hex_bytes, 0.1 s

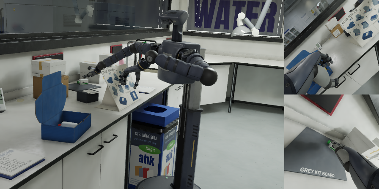R -414 573 2695, -15 98 11, -62 -18 76, 28, tips 55 104 75, 26 139 102, 4 154 102, -18 145 97, -40 124 84. L -48 370 1765, -15 98 9, 84 18 -51, 54, tips 15 -12 124, 21 -81 126, 4 -82 126, -12 -82 122, -28 -84 109. Base. Camera 622, 1 23 97, 100 -6 0

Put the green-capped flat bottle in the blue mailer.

7EC9187827C17D6804B518008008007FF8147EC8008087F18008008008008008008008008008008008006F2800800800800800800800800800800800800800800800800800800
